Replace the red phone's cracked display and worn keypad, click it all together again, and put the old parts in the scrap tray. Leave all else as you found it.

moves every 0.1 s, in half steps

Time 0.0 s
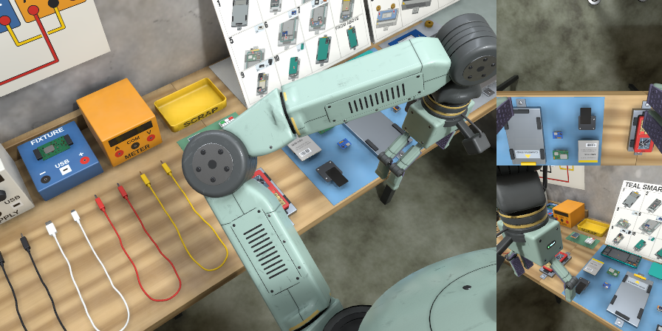C554 R567657362500600500417500445120e486631345

hold
B501497500
B504491500
B508482500
B512474500
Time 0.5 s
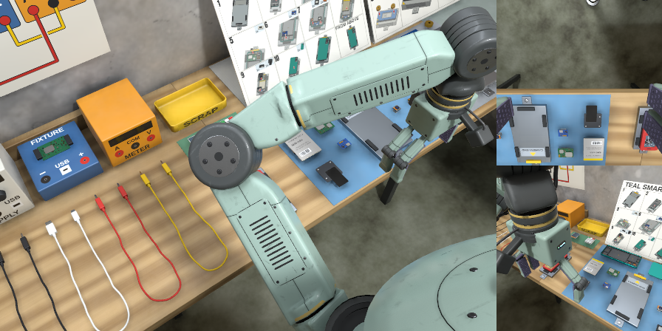C554 R570656367500600500417500445120e488631348

B514469500
B515466501
B516464501
B515466500
B514470500
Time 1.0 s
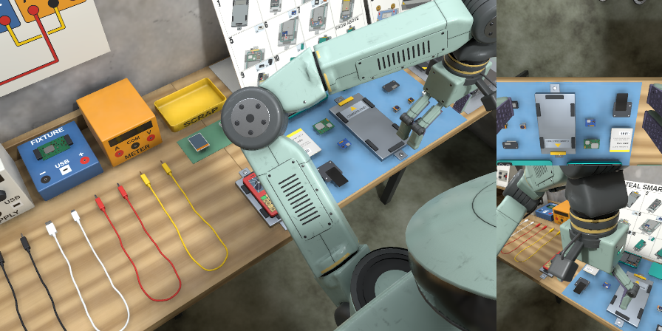C554 R581657385500600500417500444120e499631366

B511477500
B507484500
hold
hold
hold
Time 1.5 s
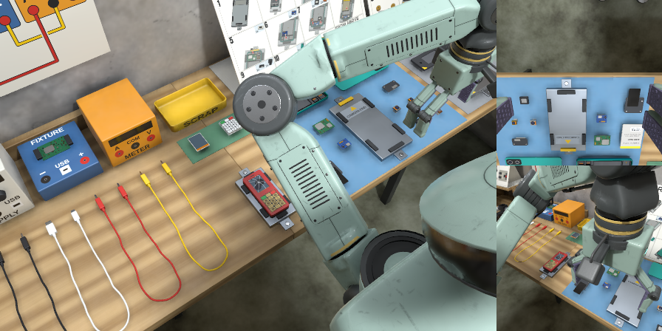C554 R584656389500600500417500444120e503631372

hold
hold
hold
R486506496500500500460
R470512494500500500460
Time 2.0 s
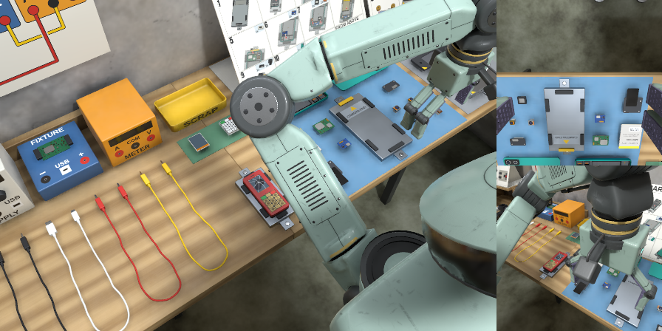C554 R582658389500600500417500445117e502632372

R447522491500500500460
R427530487500500500460e435522453
R413536485500500500460e421520430
R405536484500500500463e422518418
R403540483e424518408
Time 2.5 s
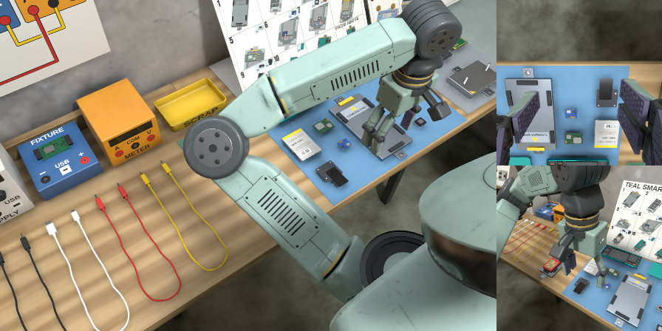C554 R560666386501600501417501444074e484638357

R401540483e433512396
R403540483e442510389
R406538482e454512392
R404538482e464510390
R403540484e470518394
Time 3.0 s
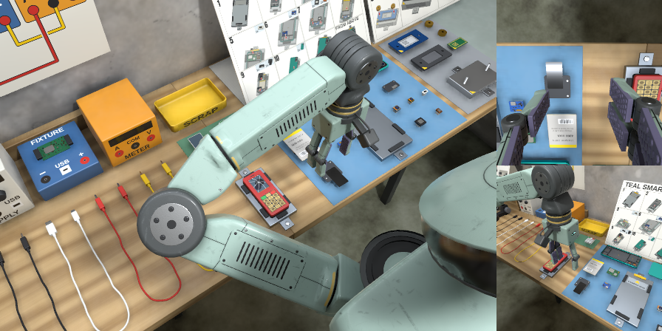C554 R533678381501600500417501444060e468642327

R403540484e479518398
R405538484e490506398
R409536484e497504408
R422530485e499516435
R439524490e499518456
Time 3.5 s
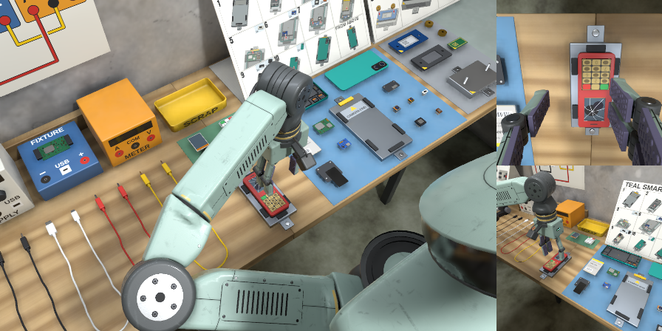C554 R509688377501600500417501445060e465647302

R462514493e503502471
R482506497e506490485
hold
hold
hold
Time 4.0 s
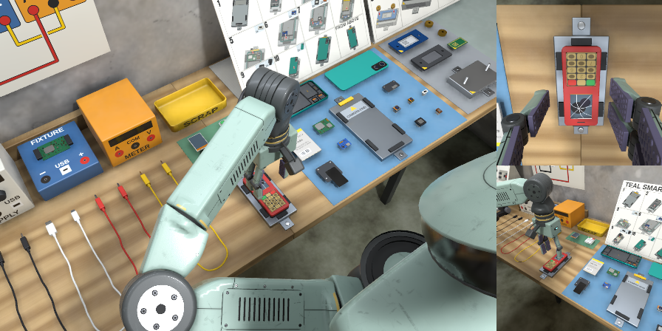C554 R506689376500600500417500444060e465647297

R496514505
R490528509
R492540508
R497544503
R497536501
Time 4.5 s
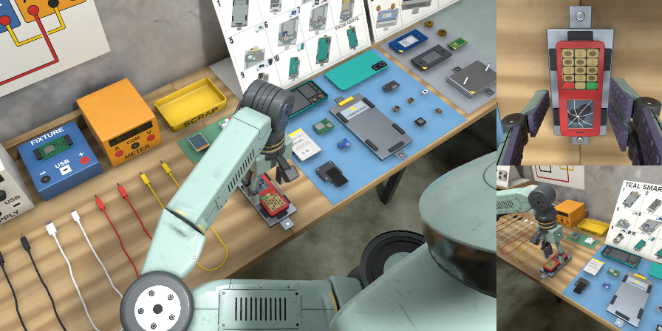C554 R504698377500600500417500445060e464651298

R498524499
R500512500
hold
hold
hold
R500500500500500500478
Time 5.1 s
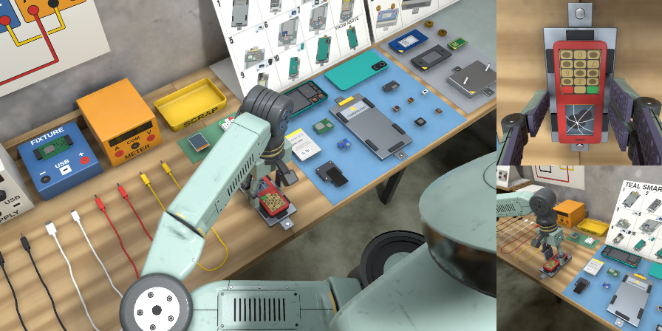C554 R504700378500600500417500444060e464653298

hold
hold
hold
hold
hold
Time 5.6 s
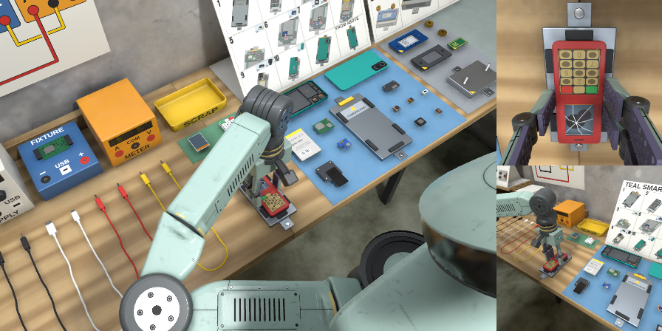C554 R504700377500600500417500444047e464653298

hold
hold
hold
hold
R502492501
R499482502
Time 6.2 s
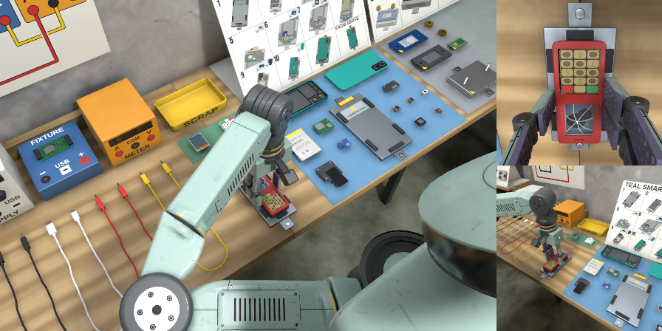C554 R504699378500600500417500444047e464652298

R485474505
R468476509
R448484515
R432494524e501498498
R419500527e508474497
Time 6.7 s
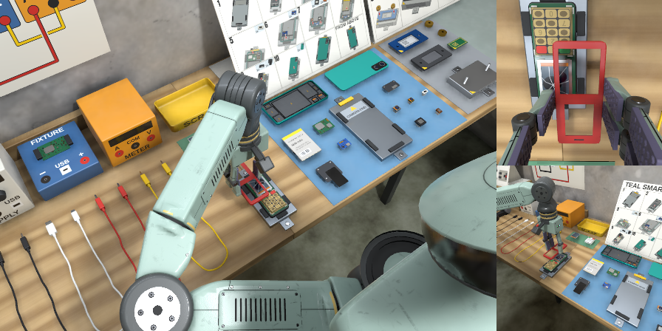C554 R491695382501600500417501445048e464651297

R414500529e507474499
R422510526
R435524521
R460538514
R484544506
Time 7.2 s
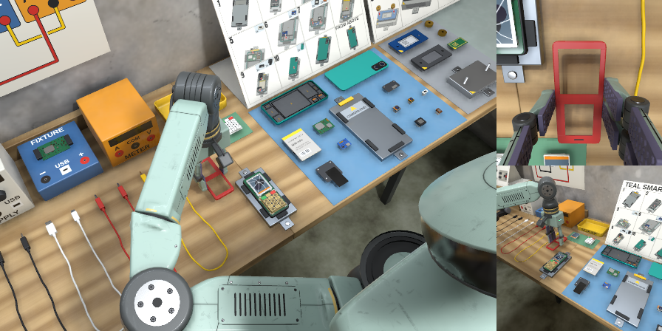C554 R475701387501600500417501444047e464652298

R497536501
R500524500
hold
hold
R500502500
hold
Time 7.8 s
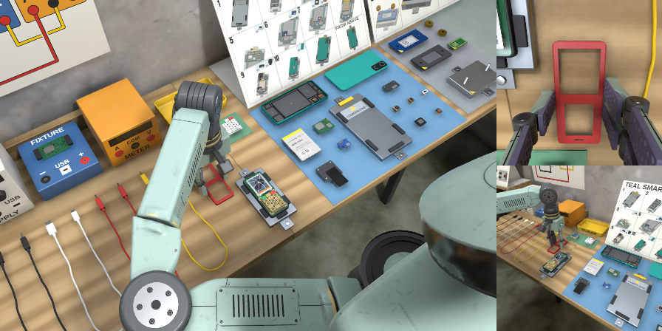C554 R475705388500600500417500444047e463654298

R500502500500500500515
R500502500500500500508
hold
hold
hold
hold
